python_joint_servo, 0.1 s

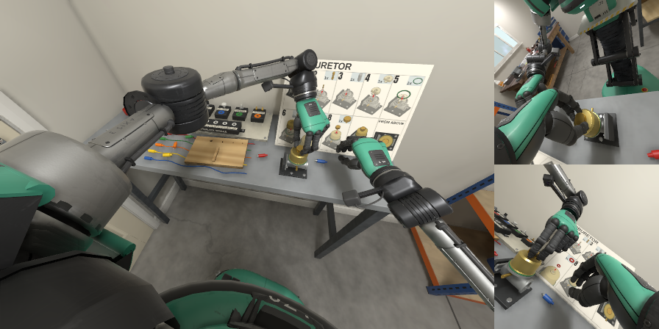R joints 15 44 -31 125 3 -33 40, 524 -97 105, 61 27 -75, 68 32 66, 8, tips 15 35 124, 21 58 125, 4 58 125, -12 59 122, -28 61 110. L joints 91 12 -89 49 124 -96 -103, 515 18 104, -1 -2 -100, 77 64 -2, 15, tips 24 -32 123, 23 -66 125, 5 -58 124, -10 -43 56, -22 -42 51. Torso joints 277. Base. Head 21 45. Camera 115 29 467, 59 26 -77, 36 -93 -3
right.servo_j([0.270, 0.776, -0.539, 2.174, 0.057, -0.568, 0.705])
right.gripper.move(0.008)
right.move_thumb(0.015, 0.035, 0.124)
right.move_index(0.021, 0.058, 0.125)
right.move_middle(0.004, 0.058, 0.125)
right.move_ring(-0.012, 0.059, 0.122)
right.move_little(-0.028, 0.061, 0.110)
left.servo_j([1.588, 0.204, -1.559, 0.851, 2.171, -1.669, -1.790])
left.gripper.move(0.015)
left.move_thumb(0.024, -0.032, 0.123)
left.move_index(0.023, -0.066, 0.125)
left.move_middle(0.005, -0.058, 0.124)
left.move_ring(-0.010, -0.043, 0.056)
left.move_little(-0.022, -0.042, 0.051)
torso.move(0.277)
base.move(0.000, 0.000, 0.000)
head.move(0.375, 0.790)

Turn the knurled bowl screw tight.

right.servo_j([0.269, 0.775, -0.539, 2.176, 0.055, -0.570, 0.704])
right.move_thumb(0.015, 0.036, 0.125)
left.servo_j([1.582, 0.255, -1.548, 0.926, 2.172, -1.613, -1.704])
left.gripper.move(0.017)
left.move_thumb(0.023, -0.031, 0.123)
left.move_index(0.023, -0.067, 0.125)
left.move_middle(0.005, -0.060, 0.124)
left.move_ring(-0.010, -0.042, 0.056)
left.move_little(-0.021, -0.042, 0.051)
